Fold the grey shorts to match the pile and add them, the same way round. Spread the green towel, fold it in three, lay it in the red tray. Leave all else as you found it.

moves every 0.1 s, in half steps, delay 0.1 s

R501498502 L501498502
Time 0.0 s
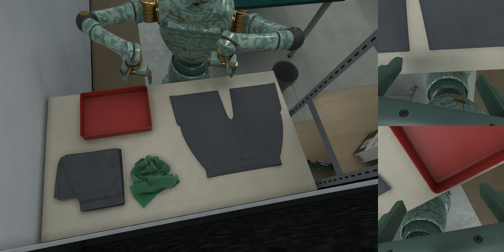C568 R454746406500600500401500511110e399700453 L553730411500600500401500511110e624681423

B501501501
B503502505
B506504511
B509506517
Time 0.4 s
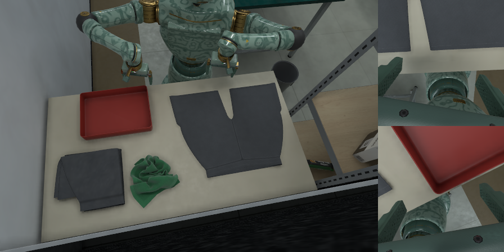C568 R456746405500600500401500510110e400700452 L554730410500600500400500510110e625681424

R502500499 B512508521
B514510526
L500500500 B516512530
B518514534
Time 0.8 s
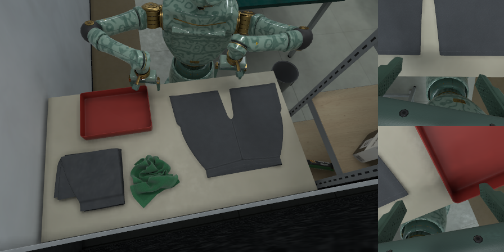C568 R465746396500600500400500505110e407700439 L563730407500600500400500504110e633681425

B520515536
B521516539
B522516541
B522517542
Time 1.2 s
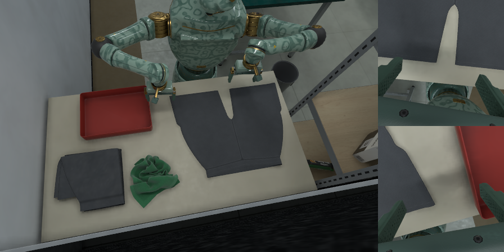C568 R484747381500600500400500494110e422700418 L580730403500600500400500493110e648681428

B522517541
B522516541
B522516540
B521515538
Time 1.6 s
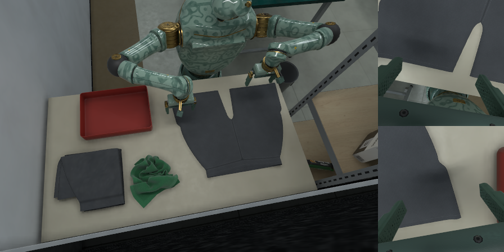C568 R510746366500600500402500480110e441700396 L603730400500600500402500480110e664681433

B519514535
B517512531
B515511527
B512509523
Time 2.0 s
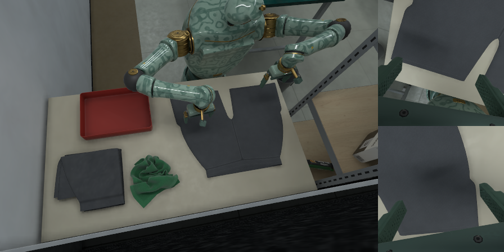C568 R530746356500600500404500471110e460700379 L619730400500600500405500470110e678681439

B510507519
B507505513
B504503507
hold
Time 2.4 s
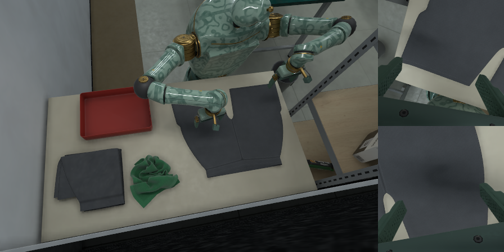C568 R541746352500600500406500466110e470700370 L628730400500600500406500465110e685681443

hold
hold
hold
hold
R546500486491504498494 L511514518504504501494
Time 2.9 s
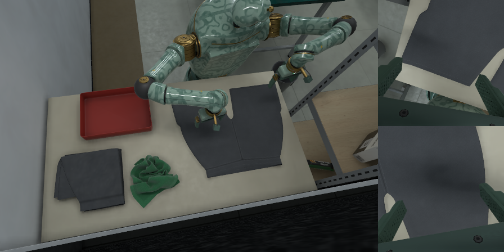C568 R541746352500600500406500466110e471700370 L628730401500600500406500465110e685681443

R591502470483508496489 L522530536509508502489
R615504464480508495500 L529538542509510504500
R611506465480508493494 L527536541509510504494
R603508465480510493500 L521534540511510501500
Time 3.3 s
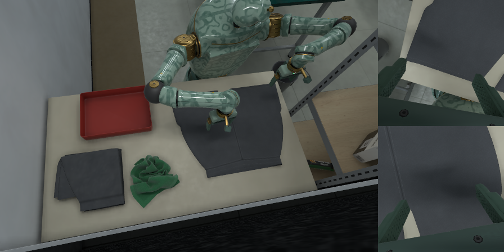C568 R556747348502600491405499470099e484699364 L631735406498600505405500470099e689685447

R599510466480510493494 L520534538511508501494
R597510469480508495500 L521534534509508502500
R595512469480506495494 L521534532509506502494
R590512471480506495500 L521532532507506502500
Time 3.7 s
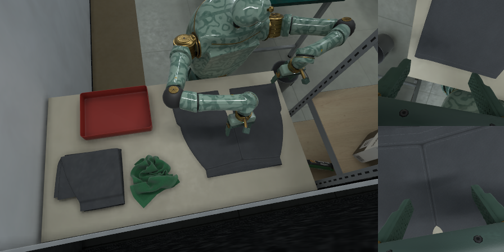C568 R575749341504598479403499476087e503700360 L635742413497599511403500475087e694691452

R586512472482504494495 L518532528507506502495
R582514473482504494500 L517532525506506500500
R577516472482504494494 L516532523506504500494
R572516473482502494500e570520507 L514532521506502500500
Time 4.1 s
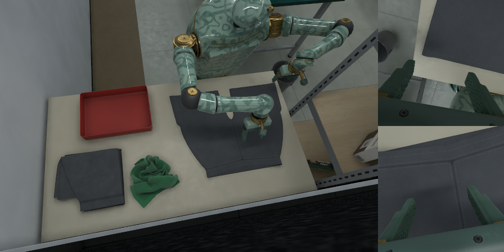C568 R596752335506593465402499480076e520701359 L640750420496598517402500480076e697697457

R570514476483500496496e565522510 L511532520504502501496
R565516479484500496500 L510532516504500501500
R563518480484500496496 L510532514504500501496
R559522479484500496500 L509530512
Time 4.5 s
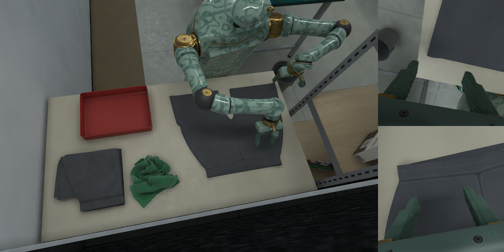C568 R609755330508589456402499481066e534705362 L642756423496598520402500482066e699702460

R557524479485500498496 L509530512502500499496
R553528482487500497500e555518521 L507530513504500501500
R551530483487500497496e552516524 L507528511504500501496
R547530482487500497500 L508528508
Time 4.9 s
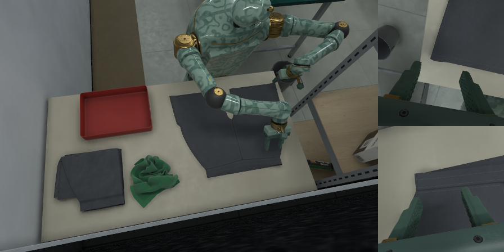C568 R621760326509584447402500482058e546709366 L644763426496597523402500482058e700706462

R544530485487500497496 L506528507502500499496
R540534486487500497500 L503528505
R534534487489498497500e539524525 L503526503
R521522493493498498500e525510518 L501516504
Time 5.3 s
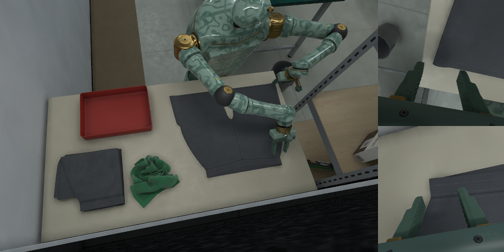C568 R632768323511579439402500482050e556715372 L646770428495597525402500482050e701709463

R508506498e510502508
hold
hold
hold
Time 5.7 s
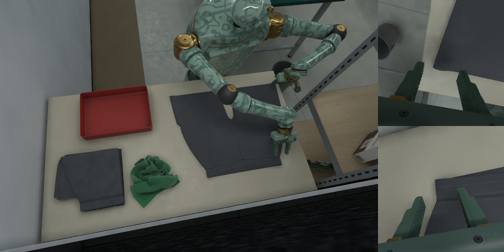C568 R635771322512577437402500481050e559716374 L646772428495597525402500482050e701710463

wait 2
L500498500
R500496500
hold
R499498502
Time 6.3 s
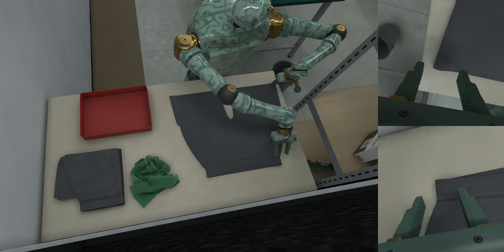C568 R635771321512577437402500481050e559716374 L646772428495597525402500482050e701710463

R499500502
R498504499 L498504501
R499514496 L496514501
R498520494500500500497 L494520500500500500497
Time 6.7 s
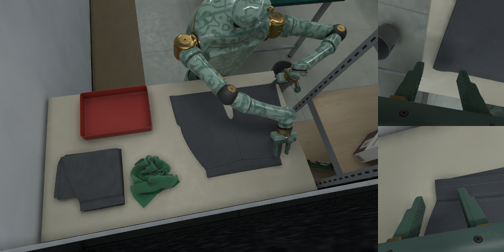C568 R635771321512577437402500481050e559716374 L646772428495597525402500482050e701711463

R497520495 L492522500
R497518497 L494520500
R497518497 L496518501
R499514498 L496514501
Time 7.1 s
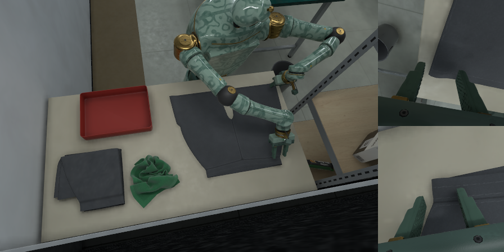C568 R634776320512577437402500481047e559719374 L644777428495597525402500482047e700713461

R499512498 L498514501
R498512501 L498512501
R498510501 L498510501
R500508500 L499508502
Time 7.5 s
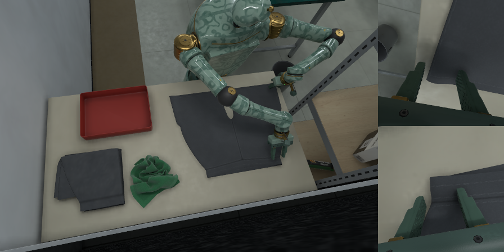C568 R634779320512577437402500481047e560721375 L644780427495597525402500481047e700715460

R500506500 L501506502
L501504502
hold
R499500502
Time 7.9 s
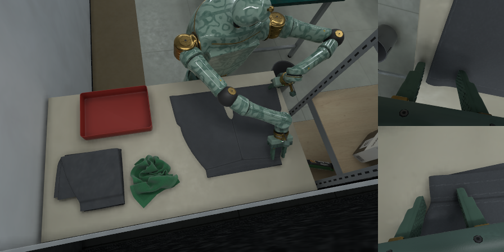C568 R634780319512577437402500481047e560722375 L644781428495597525402500481047e700715460

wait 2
R500498500500500500497
R500498500500500500496
R500500500500500500509 L500500500
R498502501 L500502500
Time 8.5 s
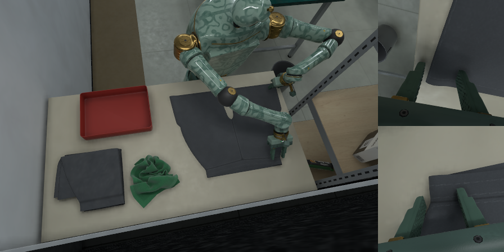C568 R634780320512577437402500481047e560722375 L644781428495597525402500481047e700715461

hold
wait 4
R501500502 L500502500
R501502502 L500504500
hold
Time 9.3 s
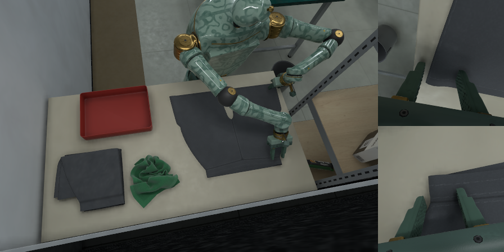C568 R634781320512577437402500481046e560722375 L644782427495597525402500481047e700716461

hold
R498502501500500500495 L498504501502500499494
R496500499500500500490 L496502501501500498489
R494500500 L496502501499500498500
R496500499500500500495 L496502501500500500495
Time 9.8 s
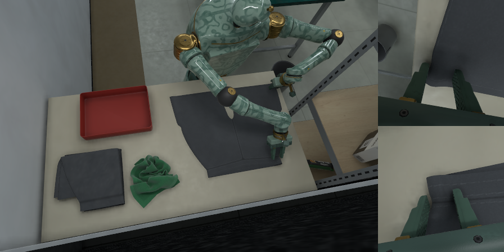C568 R634781320512576437402500481036e560722375 L644782427495597526402500481036e700716460

R496500499 L494502502500500500500
R496500499500500500494 L494502500500500500494
R494500500 L494502500
R494500500500502500495 L494502502500500500495
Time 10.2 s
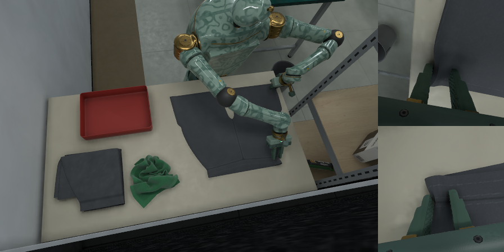C568 R633781319512576437402500481025e559722374 L643782427495597525402500481026e700716459

R493500498 L494502502
R495500497499500498495 L494502502502500499495
R495500497 L494502500
R495500497502500499492 L494502500500500500492
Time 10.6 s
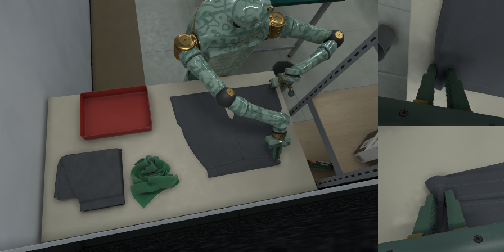C568 R632781319511576436402500482016e557722373 L642782427495597525402499481016e700716458

R494500500500500500492 L494502500500500500492
R494500500500500500495 L492502502500500500495
R496500499500500500495 L494502502500500500495
hold
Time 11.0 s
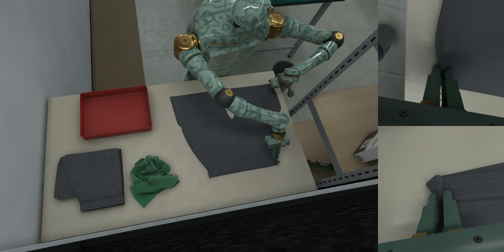C568 R631781319512576437402500481009e556721372 L641781427495597525402500481004e699715457

R498500499 L499502502
hold
L499502502500500500490
hold
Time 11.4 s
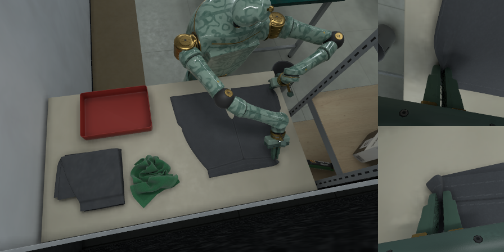C568 R631781319512576437402500481009e556721372 L641781427495597525402500481004e699715457

hold
R498490499 L496482501
R496482499 L492462500498500499500
R494476500 L485450500496500499500
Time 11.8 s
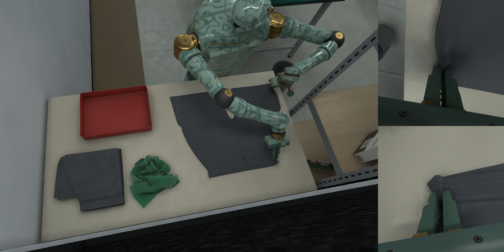C568 R630780319512576437402500481008e556721372 L640780427495597525402500481004e699715457

R494474502 L483450498496500499500
R494474502 L483450496496500499500
R494478502 L480450495496500499500
R494476500 L476450496496500499500
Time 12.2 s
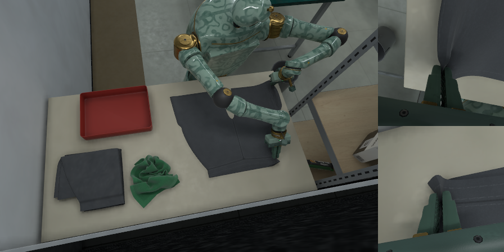C568 R629775319512576437402500481007e554717370 L637769426496598521402500481004e699708455

R494476500 L474450496
R492478500 L474452494496500501500
R492478500 L474452494496500501500
R492478500 L470452495496500499500
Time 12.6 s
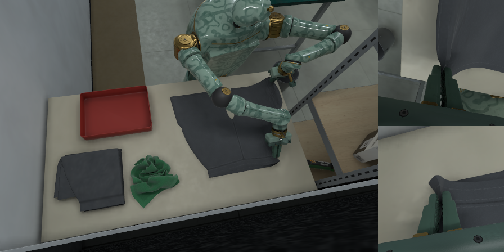C568 R628770319512576437402500481007e552714369 L632758424496598518402500481004e696701451

R492478500 L467452494496500499500
R492478500 L463452493494500500500
R490476501 L461452492494500500500
R490478501 L457452493494500500500
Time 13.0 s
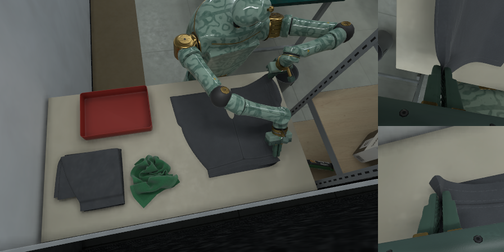C568 R626766319512576437402500481007e550711368 L626750423498599515402500481004e692692447

R490478501e488492493 L452452492
R490478501 L448452491496500501500
R488478501 L446452489494500500500
R487478499 L444452490494500500500e455460470
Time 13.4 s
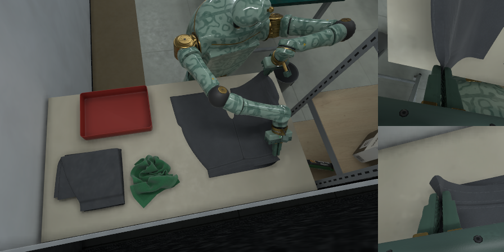C568 R624761318512577437402500482007e547708367 L615738420498599510402500481004e685682441

R488480501 L446456491494500500500
R492488500 L466474494
hold
L501498502
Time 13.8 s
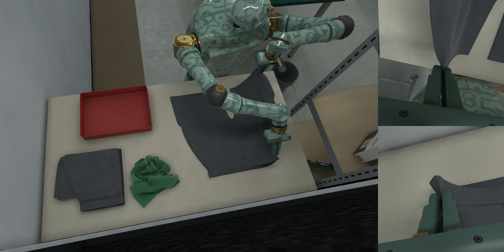C568 R622758318512576437402500481007e545705366 L606731419499600507402501481004e676675436

hold
hold
hold
hold
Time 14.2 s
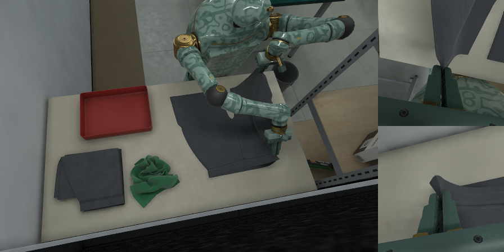C568 R622758318512577437402500481007e545705366 L606731419499600507402500481004e676675436

hold
hold
hold
hold
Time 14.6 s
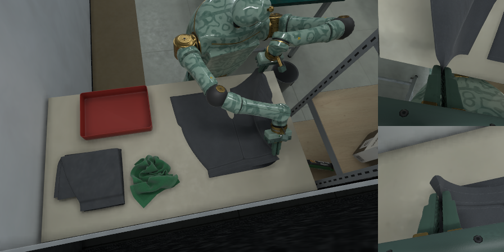C568 R622758318512577437402500481007e545705366 L606731419499600507402500481004e676675436

hold
hold
hold
hold
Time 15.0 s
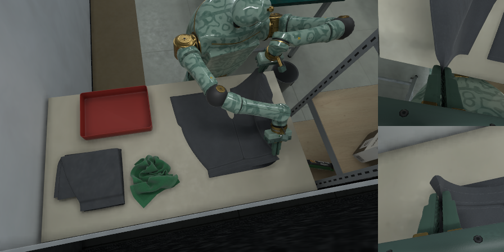C568 R622758318512577437402500481007e545705366 L606731419499600507402500481004e676675436

hold
hold
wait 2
B500499500
B499493500
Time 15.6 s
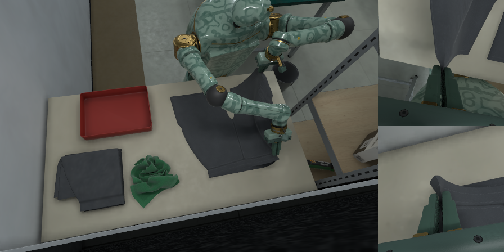C568 R622758318512577437402500481007e545705366 L606731419499600507402500481004e676675436

B497483500
B495471500
B493460500
B492451500
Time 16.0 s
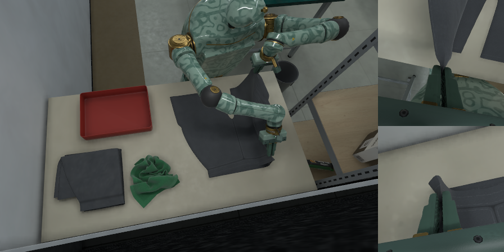C568 R614758317512577437402500482007e538705365 L598731417498600507402500481004e669675435

R498498501 B491445501
B491442501
B490441500
B490442500
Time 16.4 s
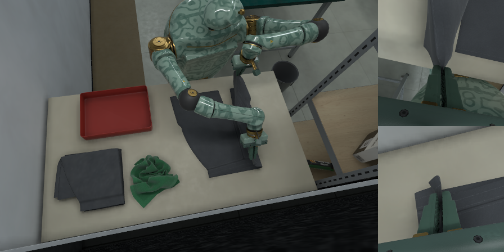C568 R591758312512577437402500481007e516705360 L575731413499600507402500481004e647675431

B491446500
B492452500
B494461500
B495472500
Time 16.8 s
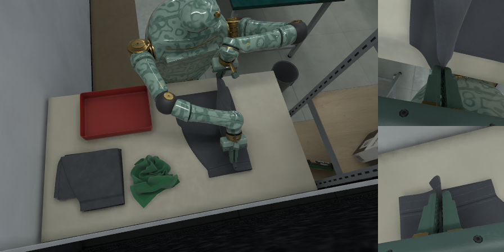C568 R571758308512577437402500481007e493705356 L554731409499600507402500481004e624675426

R502498501 B497484500
hold
hold
hold
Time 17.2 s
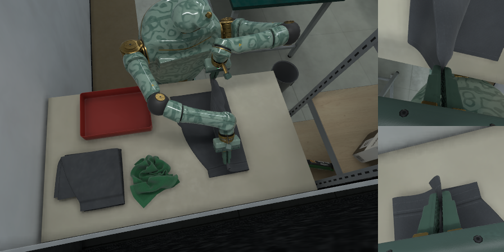C568 R563758307512577437402500481007e485705354 L547731407499600507402500481004e616675425

hold
hold
hold
hold
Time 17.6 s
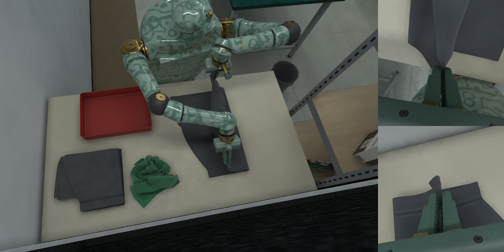C568 R563758307512577437402500481007e486705355 L547731407499600507402500481004e616675425

hold
hold
hold
hold
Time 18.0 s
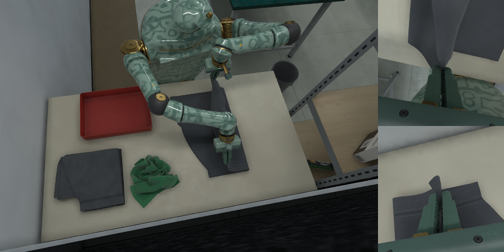C568 R563758307512577437402500481007e486705355 L547731407499600507402500481004e616675425

hold
hold
hold
hold
hold
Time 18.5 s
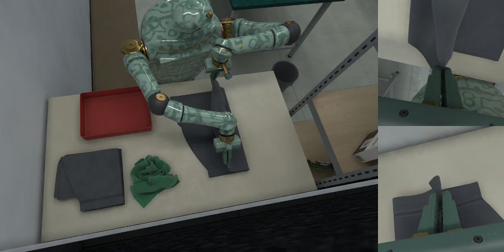C568 R563758307512577437402500481007e486705355 L547731407499600507402500481004e616675425

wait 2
R492508500501498496500 L487506499502500501500
R485518498500498494500 L475514498506500500500
R483524496500498494500 L466518496506500500500
R484524496502498491500 L468518496507500502500
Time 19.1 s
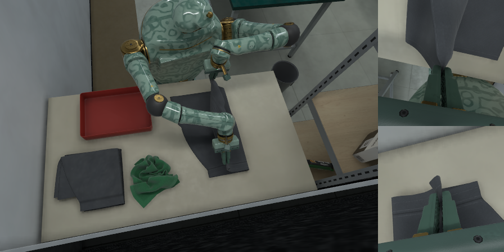C568 R562759307514577437402502481007e483706353 L546732407498600508402500481004e614675422

R485522498502496491500 L470520497507500502500
R487522497502496491500 L470520497507500502500
R487522497502496491500 L472522497507500502500
R489522499502496491500 L473522499507500502500
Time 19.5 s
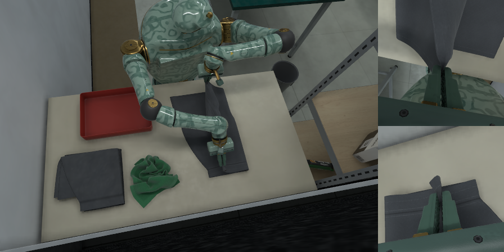C568 R559765306520576439403509478007e477710350 L538737406497599514402500481004e609677415

R490522501501496489500 L473524499505500503500
R489520499501498489500 L475524498504500501500
R489520499504496491500 L475526498506500500500
R491520498504496491500 L477528498507500502500
